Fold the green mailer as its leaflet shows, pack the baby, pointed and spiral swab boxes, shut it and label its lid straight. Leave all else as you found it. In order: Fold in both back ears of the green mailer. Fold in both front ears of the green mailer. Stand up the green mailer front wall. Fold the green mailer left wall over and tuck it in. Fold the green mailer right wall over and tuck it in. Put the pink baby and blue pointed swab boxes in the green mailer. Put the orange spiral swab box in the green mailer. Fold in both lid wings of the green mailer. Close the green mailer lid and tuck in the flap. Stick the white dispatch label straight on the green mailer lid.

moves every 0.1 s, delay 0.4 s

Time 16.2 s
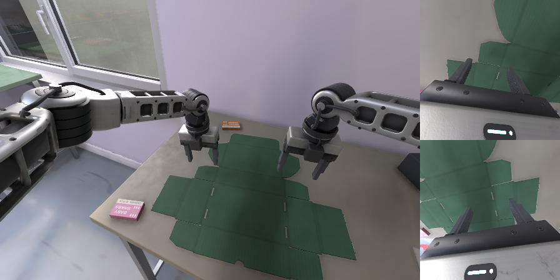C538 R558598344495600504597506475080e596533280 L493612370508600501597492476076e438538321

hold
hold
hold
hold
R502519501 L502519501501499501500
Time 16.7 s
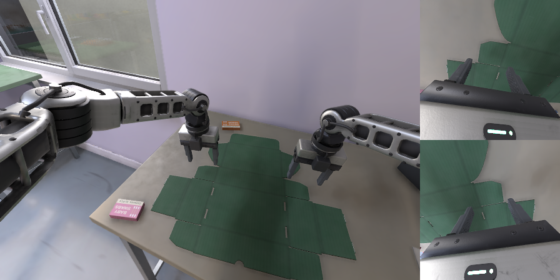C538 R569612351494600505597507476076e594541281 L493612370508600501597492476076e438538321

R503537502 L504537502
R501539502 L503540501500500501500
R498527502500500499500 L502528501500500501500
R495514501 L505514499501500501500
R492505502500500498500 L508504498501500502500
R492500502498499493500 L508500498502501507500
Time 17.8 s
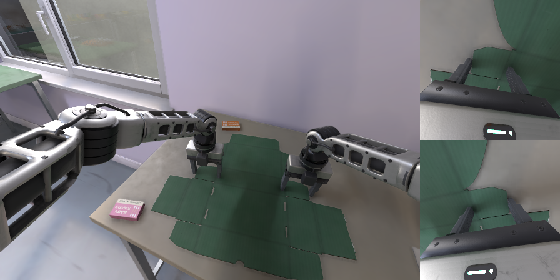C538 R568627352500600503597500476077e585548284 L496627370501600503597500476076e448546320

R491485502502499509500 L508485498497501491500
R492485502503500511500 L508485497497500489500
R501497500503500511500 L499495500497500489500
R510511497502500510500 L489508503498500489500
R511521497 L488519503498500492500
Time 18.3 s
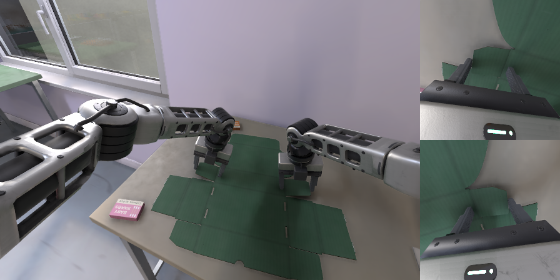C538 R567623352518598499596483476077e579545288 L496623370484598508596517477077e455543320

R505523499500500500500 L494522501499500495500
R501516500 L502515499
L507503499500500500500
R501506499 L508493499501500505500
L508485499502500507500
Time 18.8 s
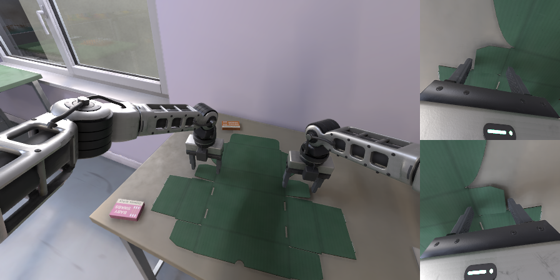C538 R569624352502600503597499476076e586546284 L494623370502600503597499476076e445544320

L512479498500500501500
L515477496498500492495
L520480495497500489500
L526485493497500490476
L534492491497501490500
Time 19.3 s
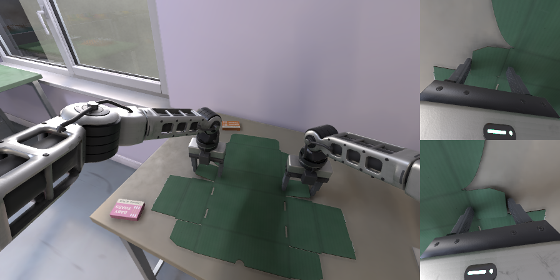C538 R569627352502600503597499476076e585548284 L497624370498600505597503476077e449544320

L534501492497501491481
L530511493498500491500
L524520495498499492500
R496504500500500501500 L517526496498500494500
R493500501501500503500 L512526498499500496500
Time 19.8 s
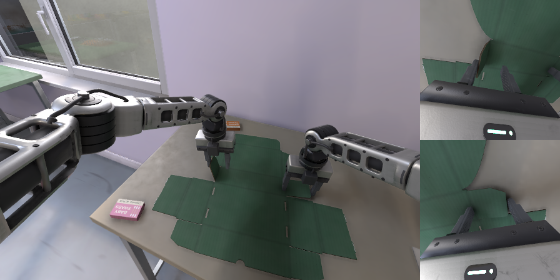C538 R569627352501600503597499476076e585548284 L507614367513599501596488476049e448541321

R492493501500500499500 L506516499500500497500
R492485502499500494500
R487480504499500499500e496485505 L502506499
R483478504501500508495
R478479505503499511500
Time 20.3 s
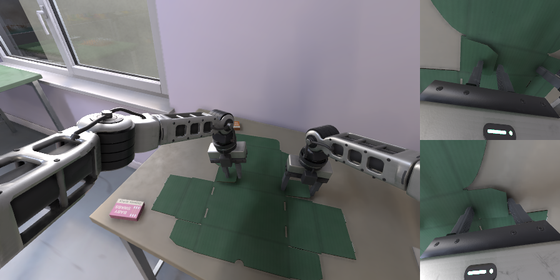C538 R568627352499600504597502476076e586548284 L519624364525597497594475477031e455549318

R473484506503499510474
R465493508502499510500
R466501509502500510481
R471510508502500509500
R476519507502500508500
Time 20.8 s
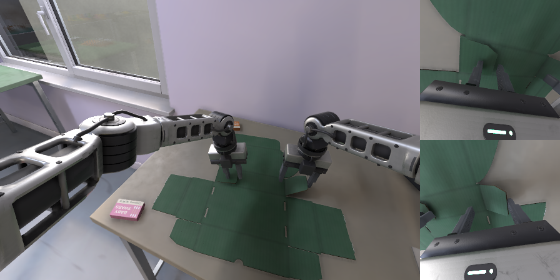C538 R563616353496600505597505475073e587542285 L519624365525597498594475477031e455550319

R483525505501500506500
R490523503501500504500 L500503499
R502498500500500500500 L494487501500500502500
R515471497499500495500 L485469503501500506500
R528459494498500491500 L473459507503500509500
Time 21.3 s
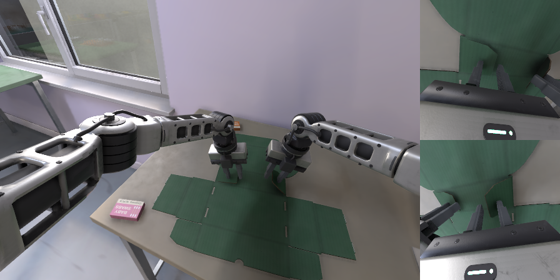C538 R547619357480598509595522477031e581547287 L519624364525597498594475477031e455550319

R533462489497500489511 L465463505502500510511
R529473477497500491500 L463473494501500509500
R522484464497500494514 L464483478500500507516e462480501
R512494454497500497500 L468494464499500504500e458484497
R504501449497500499509 L472501457498500502509
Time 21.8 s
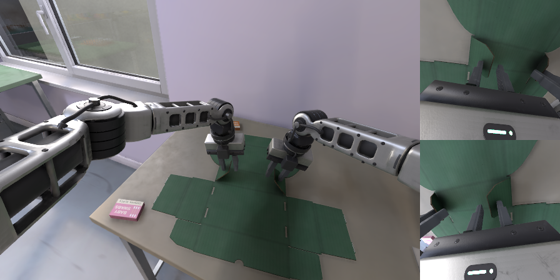C538 R550613356484598508596518477031e584543286 L513613365518598500596483476030e450542321

R499506448 L476506454
R498508448498500501506 L478508453498500500506
R496509448 L480509452
R494510448499500500506 L481510452499501500506
R494511449 L481511452
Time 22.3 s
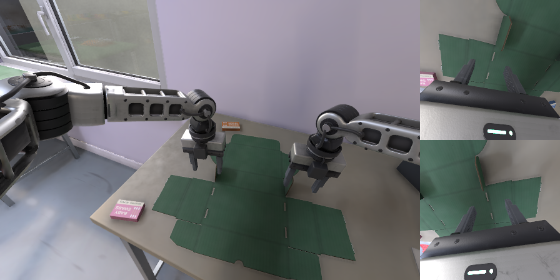C538 R560606336494600503597507476064e602536275 L495606352507600500597493476064e429533320

R495510453 L483510455
R496506470 L490506472
L497502491
R500501500 L499501500
hold
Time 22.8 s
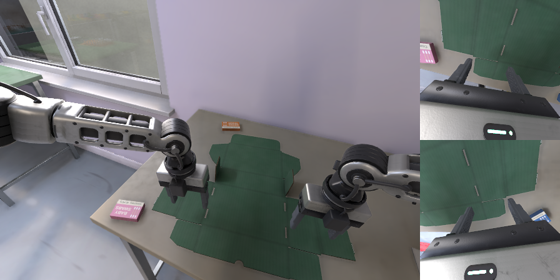C538 R558611308494600502597507476076e614537261 L484611327507600499597493476076e412534314

R500503500 L500503500
R500519501 L500519502500500501500
R499535501500501500500 L500535504500501501500e510514504
R499537500e493515507 L501536503500501501500e511514504
R498528500500500499500 L502527500e510512503
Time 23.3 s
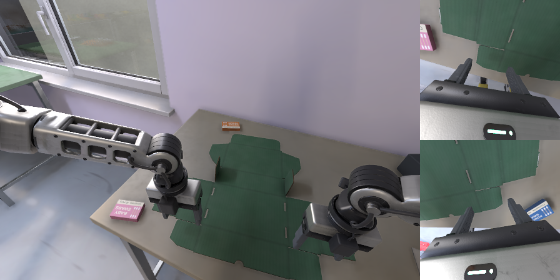C538 R557613300493600502597507476076e616538258 L481613320507600498597493476076e409535312

R495514502 L505515498501500501500
R491504502499500499500 L508505498501500502500
R493499503498500493500 L508499499501500506500
R497497501497500487500 L504497500503500512500
R497495501496500485500 L504496499504500516500
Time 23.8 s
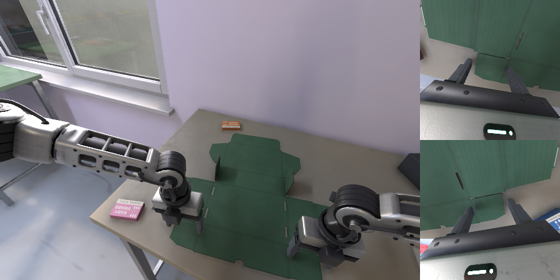C538 R557626301494600501597506475076e613543261 L481626320506600498597494475076e413540314

R496494501496500486500 L504495499504500515500
R495492502 L505492499502500506500
R493488502501500503500 L507489499499500497500
R492484502503499509500 L509485498498500491500
R492485502503499511500 L509485498497501488500
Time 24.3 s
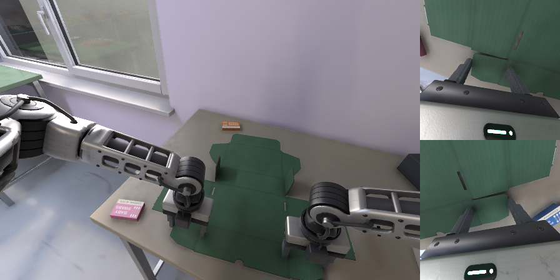C538 R555626302511599497596488475076e606543270 L483626320488599503596513475076e425540318

R502497500503500511500 L499495500497501488500
R511511497503500510500 L489508503497500489500
R511521497501500505500 L488518503498500492500
R505524498500500500500 L494521501499500495500
R501516500 L502515500
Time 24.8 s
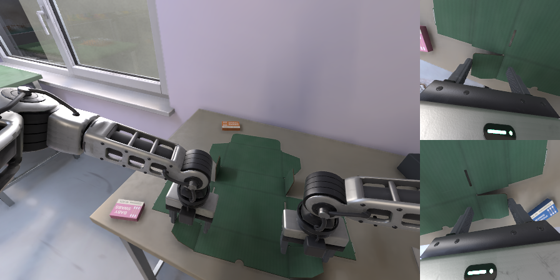C538 R553620302510600497596490475077e607541270 L485620320490599502596510475077e424538318

L507504499
L508493498501500504500
L508485499502500507500
L512479498500500501500
L516476497498500492495
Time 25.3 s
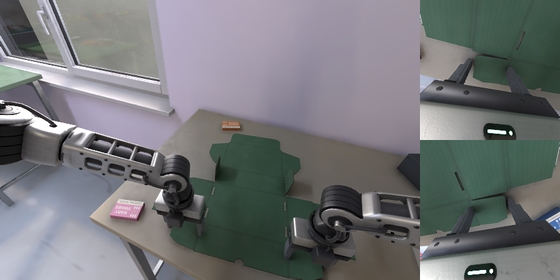C538 R556627301501600500597499475076e611544264 L482627320503600499597497475076e416542315

L521479495497500489500
L526484493497500489474
L533492491497501489500
L533501492497500490480e514505504
L530510493498500491500e513510503
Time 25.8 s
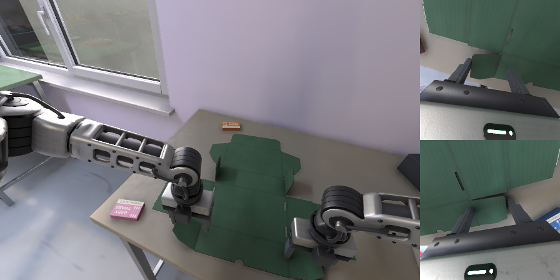C538 R556627301501600500597499475075e611544264 L486619319501600500597499475076e419539316

R500505499499500499500 L525519495499500492500e512516501
R497503500500500502500 L517525496498500494500
R494499501500500503500 L511525497499500496500
R492492502499500498500 L505516498500500497500
R492484502499500493500
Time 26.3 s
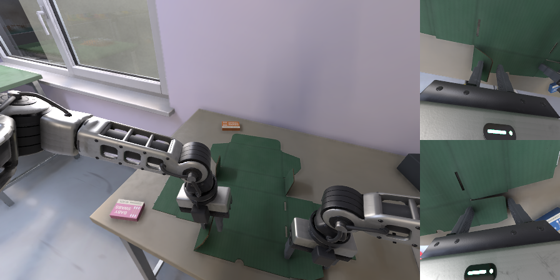C538 R556627301501600500597499475076e611544264 L502617315518598495595481475030e423540318

R488479503500500499500 L501506499
R485477504502500508495 L501506499499500500500
R480479506503500512500
R474484507503499511477
R467492509502499510500 L501506499
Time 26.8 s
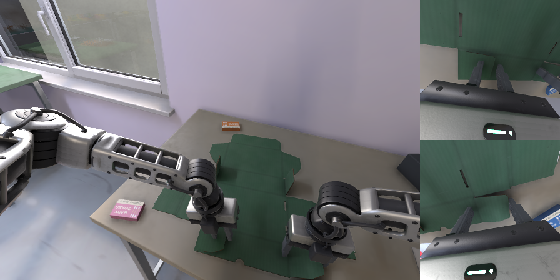C538 R554624302503600499597497475077e609543266 L507624314525597494594475476030e426546317

R467500509502500509480
R471510508502500509500
R476519507502500508500
R483525505502500506500
R489525503501500505500
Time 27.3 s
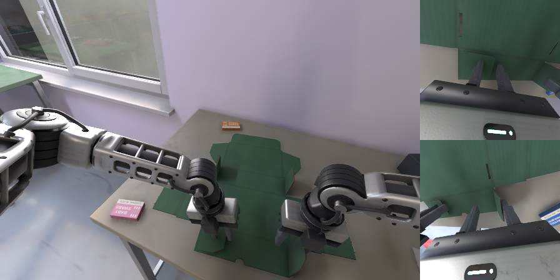C538 R543615305488599503596512475050e609541267 L507624314524597494594475476030e426546317

R495516502
R498506501
hold
hold
R506487499500500498500e505488500 L494487501500500502500
